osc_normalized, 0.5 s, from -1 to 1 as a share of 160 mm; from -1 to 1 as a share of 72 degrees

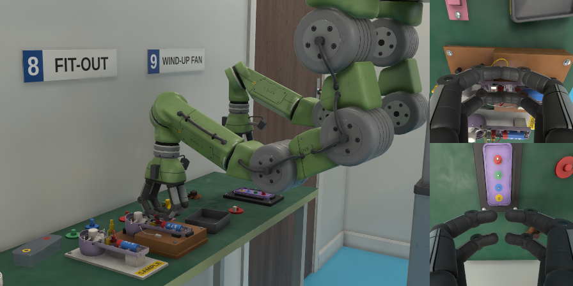R 498 -234 903, 0 0 -100, 0 100 0, 9, tips 18 -12 130, 18 13 130, -18 12 130, -18 -12 131. L 478 166 846, 2 7 -100, -100 0 -2, 0, tips 18 4 131, 18 -6 131, -18 -4 127, -18 6 128. Base. Camera -230 1123 1255, 50 -84 -19, -86 -51 2

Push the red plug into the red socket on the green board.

[0.007, 0.002, -0.003, 0.000, 0.000, 0.000, 0.85, 0.000, 0.000, 0.000, 0.000, 0.000, 0.000, 0.000, 0.000, 0.000, 0.000, 0.000, 0.000, -0.059, 0.062, 0.224, -0.049, -0.023, -0.189, 0.86, 0.000, 0.148, 0.075, 0.000, -0.195, 0.114, 0.000, -0.205, 0.108, 0.000, 0.197, 0.107, 0.000, 0.000, 0.000]
